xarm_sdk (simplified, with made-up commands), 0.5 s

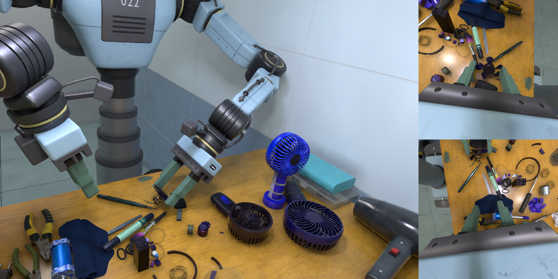R 467 -202 128, -5 34 -94, 99 17 1, 40. L 439 -39 40, 0 -69 -72, -100 1 -1, 53. Camera 885 -271 405, -73 54 -42, 55 83 12
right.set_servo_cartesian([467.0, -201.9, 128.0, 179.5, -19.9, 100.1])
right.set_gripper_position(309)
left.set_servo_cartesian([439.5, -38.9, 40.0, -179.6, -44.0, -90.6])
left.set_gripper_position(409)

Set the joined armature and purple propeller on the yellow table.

right.set_servo_cartesian([466.9, -201.5, 127.9, 179.5, -20.0, 100.1])
left.set_servo_cartesian([439.2, -38.7, 23.8, -179.7, -44.1, -90.1])
left.set_gripper_position(335)
